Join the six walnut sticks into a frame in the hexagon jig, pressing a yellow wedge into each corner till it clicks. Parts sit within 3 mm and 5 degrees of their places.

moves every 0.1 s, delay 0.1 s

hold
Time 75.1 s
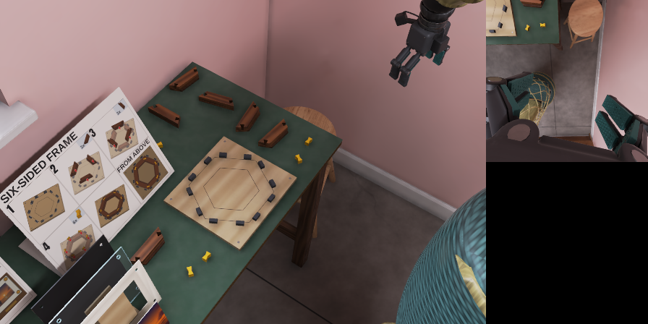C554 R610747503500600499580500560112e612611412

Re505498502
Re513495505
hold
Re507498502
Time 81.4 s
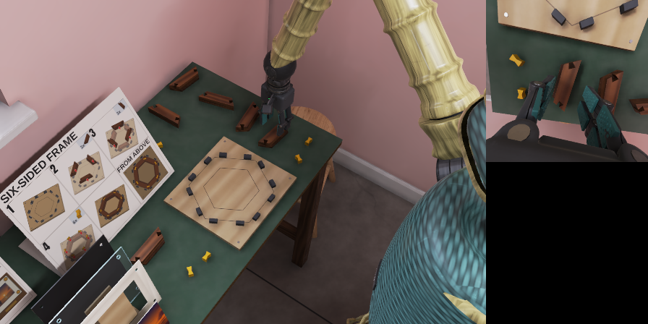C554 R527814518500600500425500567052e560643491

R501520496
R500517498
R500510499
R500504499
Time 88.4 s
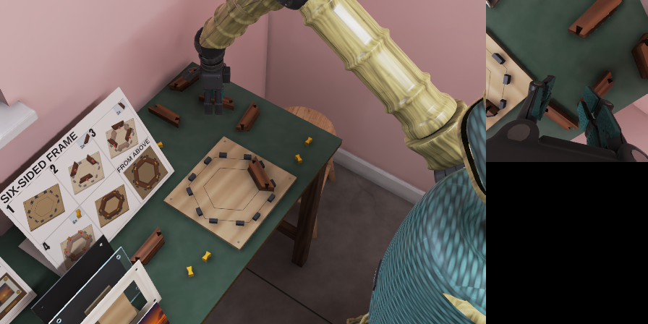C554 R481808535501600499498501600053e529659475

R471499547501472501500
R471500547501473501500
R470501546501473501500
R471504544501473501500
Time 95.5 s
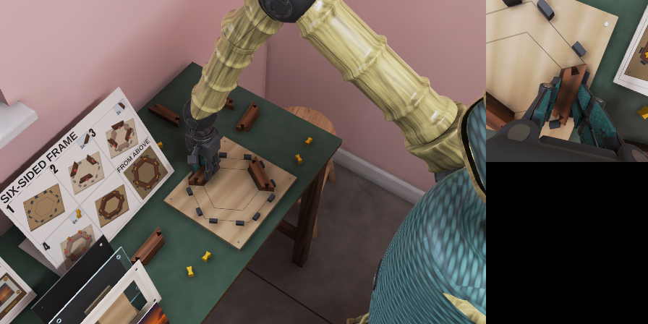C554 R477820482500600500418500558040e524653459

hold
hold
R500488500500500500511e504492493
R499477502500502500500e509484490
R491472513500511500500e508486492
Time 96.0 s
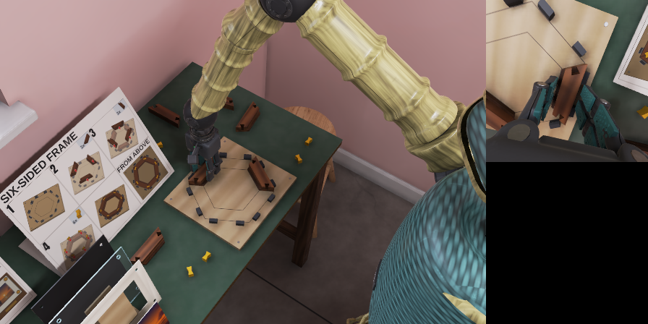C554 R477818482500600500418500558052e524652458

R483476527500523500500e502495495
R475486540500532500500
R472495546500537500500
R471498548500539500500
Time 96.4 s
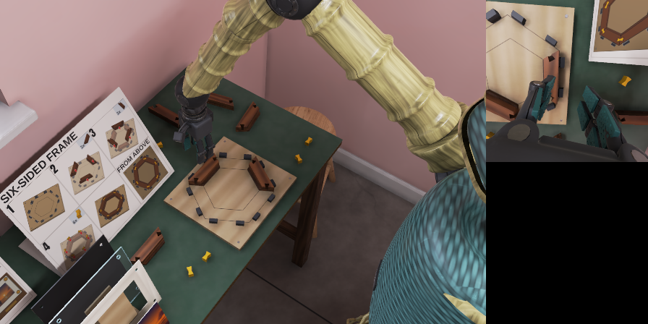C554 R471808492500600500439500579053e525650456

R471499548500539500500
R471500548500539500500
R471501548501538500500
R472502548501538501500e478538503
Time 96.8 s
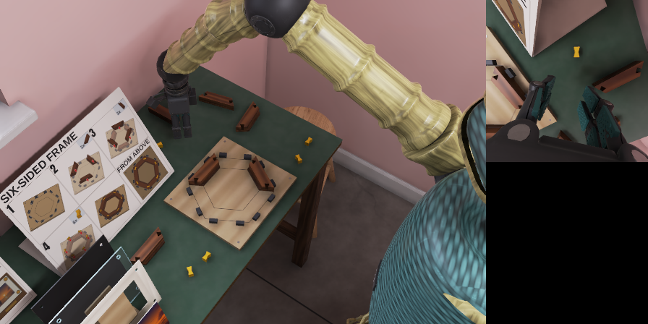C554 R458808513501600499494501600053e517662457

R473503545501537501500
R477508539500532501500
R482513530500524501500
R490515518501514500500
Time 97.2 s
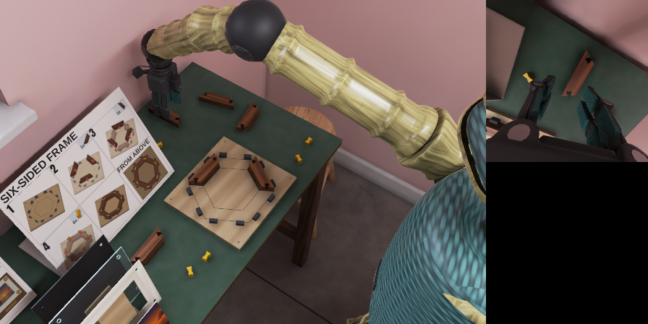C554 R447810533500600499546501589053e509679460

R496512506501505500500
R500506500501501501500
R501501499
hold
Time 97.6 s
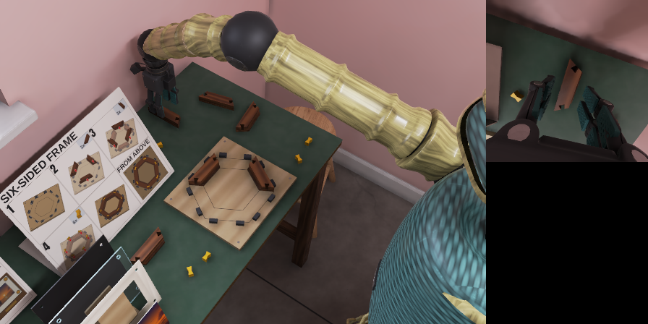C554 R444815537501600500557500582053e506687463

hold
hold
hold
R501508500
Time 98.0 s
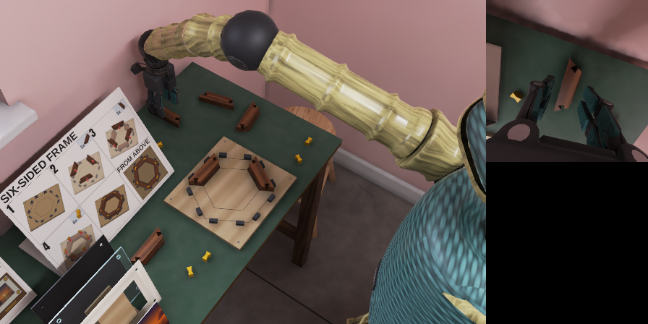C554 R444815537500600500557500582053e507686462

R501516501
R501520502
R500516501
R500509500
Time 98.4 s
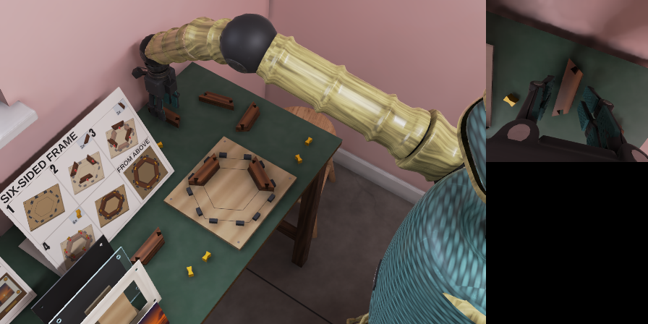C554 R444820538500600500557500582053e506690464

R500503500
hold
hold
R500499499500501500463
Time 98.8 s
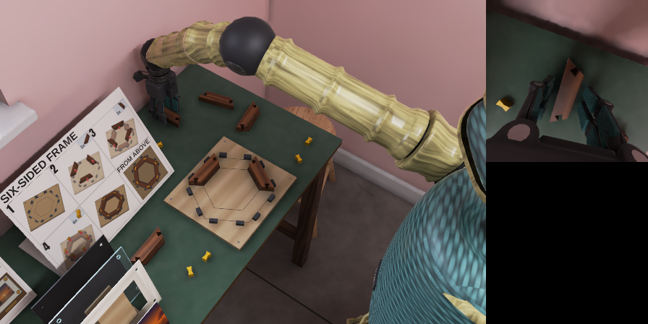C554 R444823538500600500557500582053e506692465

R500499499
hold
hold
hold
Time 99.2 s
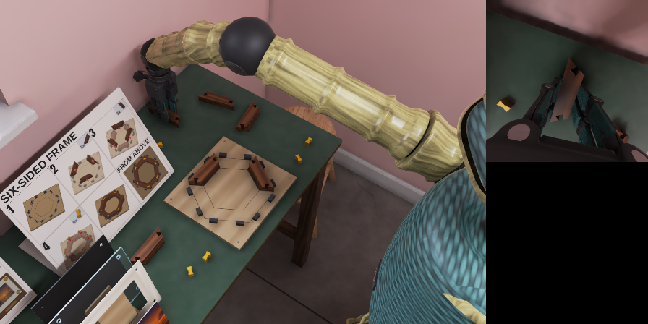C554 R444823538500600500557500582030e505692465

hold
R500489500
R501478498500499500500e502485493
R505467490500498500500
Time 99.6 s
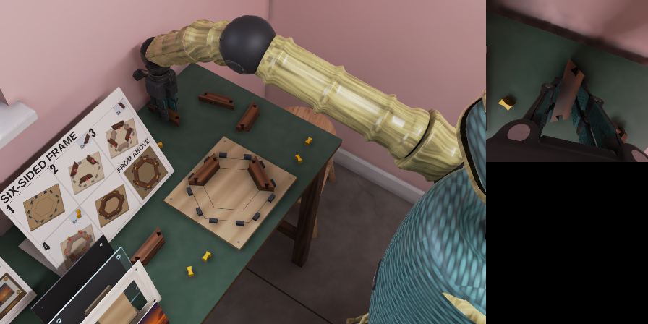C554 R444820538500600500557500582029e506691464

R511466480500497500500
R516473468500495500500
R522486459500494499500
R525496454500493499500
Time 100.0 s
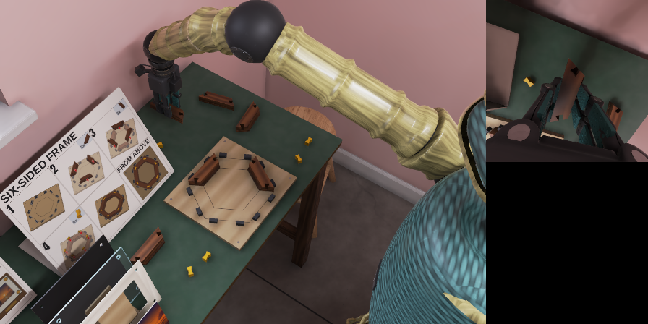C554 R450808528499600500552500585029e509676457

R525499453500492499500e507471473
R525499452500492499500e507474474
R526499453499492499500e509475476
R525500452499493499500e510476479
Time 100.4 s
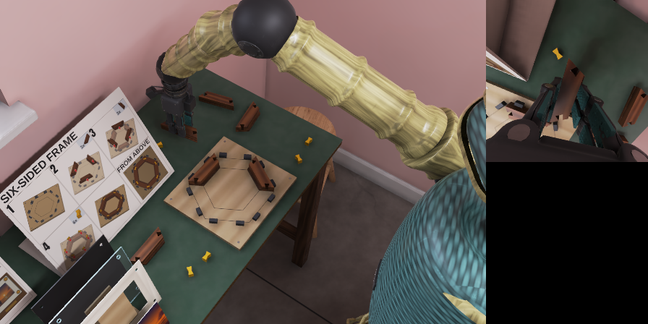C554 R460808508499600501542500591029e512663446

R525500453500493499500e510477480
R525500453500492499500e510479480
R525500453499492500500e511480481
R526500453499493500500e511481482
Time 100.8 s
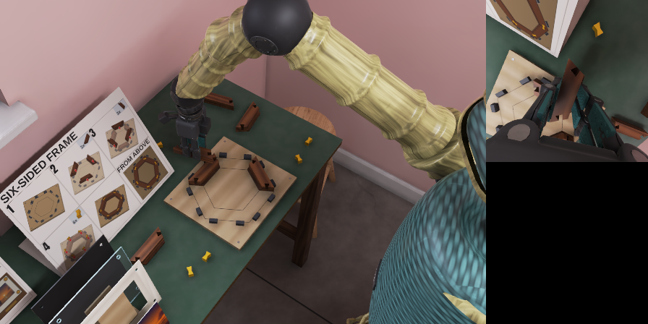C554 R471808487500600501531499595029e517652437

R525499454499493499500
R525499453500492499500
R525500453500492499500
R525501453499493500500
